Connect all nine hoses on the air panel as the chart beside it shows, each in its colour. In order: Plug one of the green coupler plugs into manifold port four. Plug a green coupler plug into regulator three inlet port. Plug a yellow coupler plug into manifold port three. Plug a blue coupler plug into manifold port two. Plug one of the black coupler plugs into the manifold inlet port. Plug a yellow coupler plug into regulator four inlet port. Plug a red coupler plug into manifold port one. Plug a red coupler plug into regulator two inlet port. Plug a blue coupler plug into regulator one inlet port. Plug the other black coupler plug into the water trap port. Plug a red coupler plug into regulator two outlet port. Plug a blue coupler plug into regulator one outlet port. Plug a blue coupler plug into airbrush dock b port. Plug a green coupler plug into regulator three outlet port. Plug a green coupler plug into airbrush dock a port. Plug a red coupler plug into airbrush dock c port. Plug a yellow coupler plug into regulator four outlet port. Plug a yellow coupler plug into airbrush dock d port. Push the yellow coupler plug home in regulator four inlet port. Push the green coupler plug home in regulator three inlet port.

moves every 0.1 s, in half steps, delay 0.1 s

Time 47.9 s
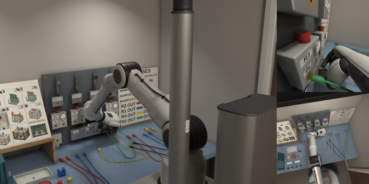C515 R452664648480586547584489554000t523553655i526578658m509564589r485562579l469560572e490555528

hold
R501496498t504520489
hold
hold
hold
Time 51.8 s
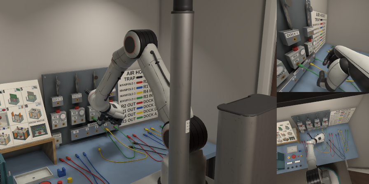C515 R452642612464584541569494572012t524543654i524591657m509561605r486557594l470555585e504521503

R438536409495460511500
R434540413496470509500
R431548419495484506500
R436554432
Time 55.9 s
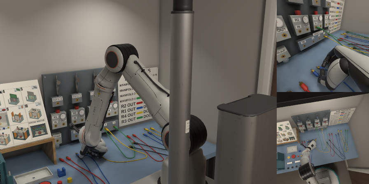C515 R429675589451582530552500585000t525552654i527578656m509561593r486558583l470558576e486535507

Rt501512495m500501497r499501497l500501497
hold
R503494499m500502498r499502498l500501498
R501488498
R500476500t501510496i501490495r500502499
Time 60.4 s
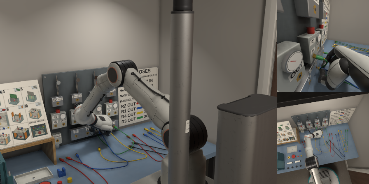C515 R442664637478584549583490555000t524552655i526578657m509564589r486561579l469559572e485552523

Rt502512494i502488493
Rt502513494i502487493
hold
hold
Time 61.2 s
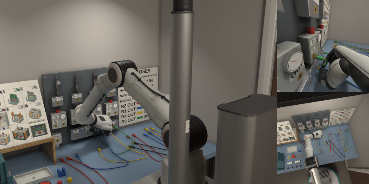C515 R442664637478584549583490555000t523552655i526579657m509564589r486561579l469559572e485552523

R495498502
R494498504
R493496506
R492496507
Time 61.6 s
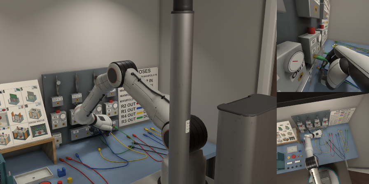C515 R441664637478584549583490555000t523553655i527579658m509564589r486561579l469559572e485553523

R491496509
R491498509
R489496510502500501500
R489496510
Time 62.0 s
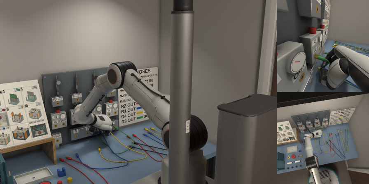C515 R441664638479585549583489554000t521553654i527579658m509564589r486561579l469559572e485554523

R490494508
R493494506
hold
hold
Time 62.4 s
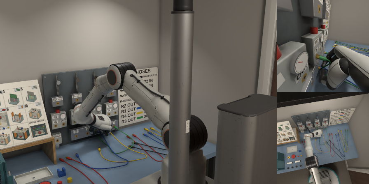C515 R440664639479584549583489554000t522553654i527579658m509564589r486561579l469559572e484555523

R495494502
R498496499
R500496496
R501496494
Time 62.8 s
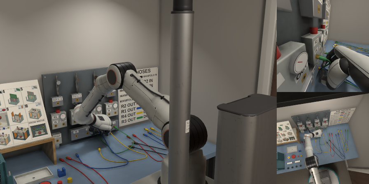C515 R440664639478584550583489554000t522553654i527579658m509564589r486561579l469559572e485555523

hold
hold
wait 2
Rt504513493i502486491m500499503r500499502l501499502
Rt502501498i500500496m500498510r500496505l501498505
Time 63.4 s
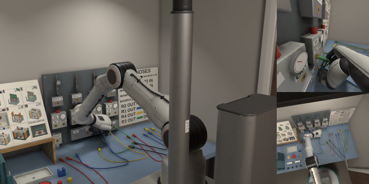C515 R440664639478584550583489554000t523553655i527579658m509564590r486561580l469559572e485554523

Rt502492501i499509498m500499510r500497511l502496508
Rt501490501i498510499m500500509r500498507l501498509
Rt501490501i498509501m500500507l500499506
Rt500494500i499503501m500499505r500500503
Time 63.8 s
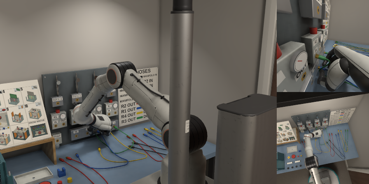C515 R440664638478584550583489555010t524544655i525589656m509562603r486557589l470556583e485554523

Rl500500502
R503498497i500499500r500500503
R509494491r500500502
R515488481t501501500
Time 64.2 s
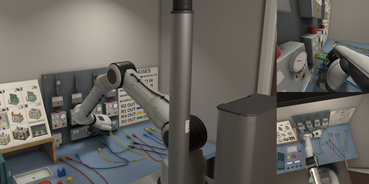C515 R441664638478584549583489555013t524541655i525589657m509562605r486557593l469556585e485553522

R524480471t500502500
R532472462t500503500
R542464455
R550456452498498499500
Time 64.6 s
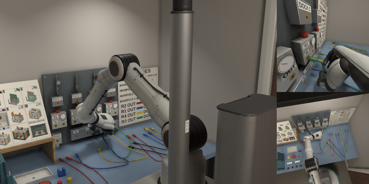C515 R446659631478584550583489555011t524543655i525589657m509562605r486557593l470556585e487546519

R562446449497486501500
R569444448498476504500
R575458459498470504500
R573478474498470504500
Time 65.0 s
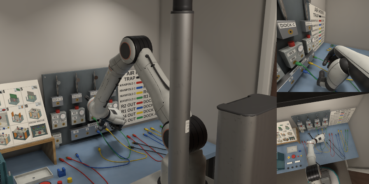C515 R461647619469583546573491567010t524544655i525589657m509562605r486557593l470556585e503524508

R570492486496470505500
R564502494496474505500
R557512504498476504500
R549516509498480504500
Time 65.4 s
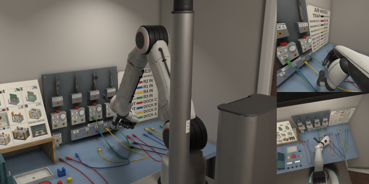C515 R473648617457583536558494581010t524544655i525589657m509562605r486557593l470556585e515519507

R543514511498482504500
R543514513499482502500
R541516512499484502500
R540518514499484502500
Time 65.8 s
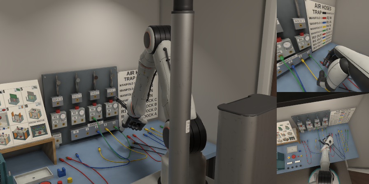C515 R482651619451583528546497589010t524544655i525589657m509562605r486557593l470556585e522519511

R542520514499484502500
R541520516498484504500
R543524517498484504500
R551536519499484502500
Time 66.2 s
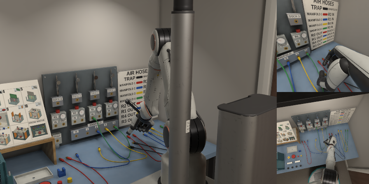C515 R490657622447582520534499594010t524544655i525589657m509562605r486557593l470556585e528523517

R551546514499484502500
R532548501
R510542492
R496530485
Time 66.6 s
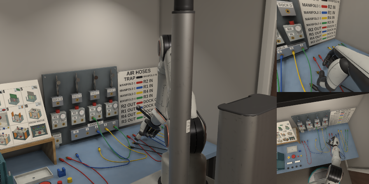C515 R497666622444582515527500596010t524544655i525589657m509562605r486557593l470556585e533528524

R492518488
hold
R499500497
hold
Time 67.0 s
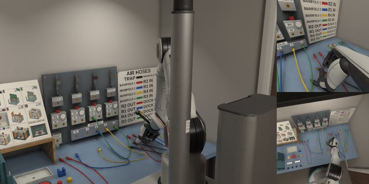C515 R496670621445582516527500596010t524544655i525589657m509562605r486557593l470556585e532530526

hold
R501484498
R500470496500498500500
R496456489501492498500
R490450478500486496500
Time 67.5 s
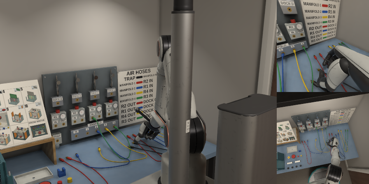C515 R496664620445582515525499597010t524544655i525589657m509562605r486557593l470556585e532527523

R478468455500476496500
R469494438498470495500
R476524450498474495500
R486540472499482497500
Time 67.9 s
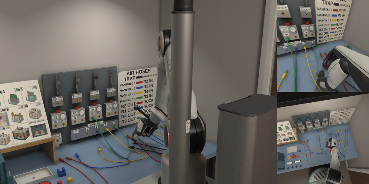C515 R491661610447584506509499600010t524544655i525589657m509562605r486557593l470556585e532523518

R496544485498490499500
R501532494
R502514496
R501502498
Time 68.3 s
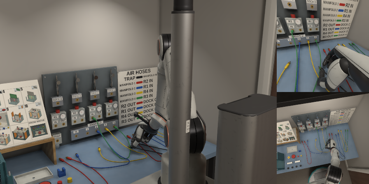C515 R490670608447585502503500600010t524544655i525589657m509562605r486557593l470556585e532527523

hold
hold
R499504502
R498510505
R498516504
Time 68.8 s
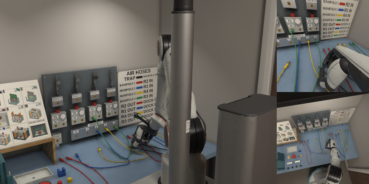C515 R490671608447585502503500600010t524544655i525589657m509562605r486557593l470556585e532528524

R500518500
R501518498
R501518498502500501500
R501512498
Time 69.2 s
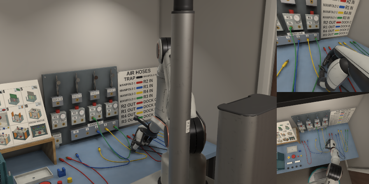C515 R490675609447585502503499600010t525544655i525589657m509562605r486557593l470556585e532531527

Ri499501500
Rr500500501
Rt499499500
hold
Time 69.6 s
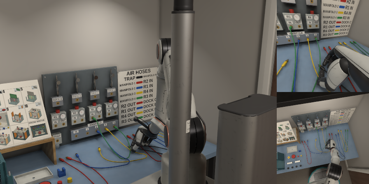C515 R490675609447585502503499600010t525544654i525589656m509562605r486557594l470556585e532532527

Rt499502500i500498500
R502504496t499505500i501496500
R502502496
Ri500495500
Rt499502500i500495500
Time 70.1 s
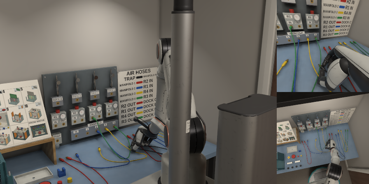C515 R490675609447585502503499600004t525548654i526585656m509562605r486557594l470556585e532531527

Rt499502500i500495500
R501502498t499499500i500501500
Rt500503499i501496498m500500499r500500498l500500499
Rt500508497i501491496m500500496r500500496l501500496
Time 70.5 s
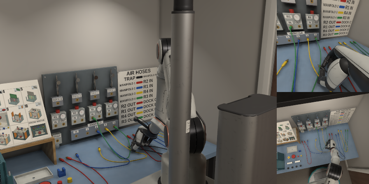C515 R490675609447585502503499600002t525548654i526583656m509562605r486557594l470556584e532531527

Rt501512495i502488494m500499495r500500496
Ri502490495m500500495r500500496l501501496
Rt501510496m500500495r500500496l501501496
Rm500500496r500500496
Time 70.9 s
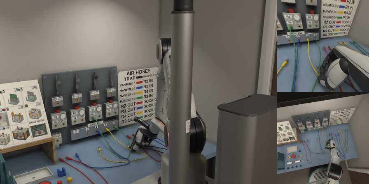C515 R490675609447585502503499600000t525552653i526579655m509561598r486557588l470557579e532532527

Ri502490495m500500496r500501496l500501497
Rm500500496r500501496l500501497
Rt501510496m500500496r500501496l500501497
Ri502489495m500501496r500501496l500501497
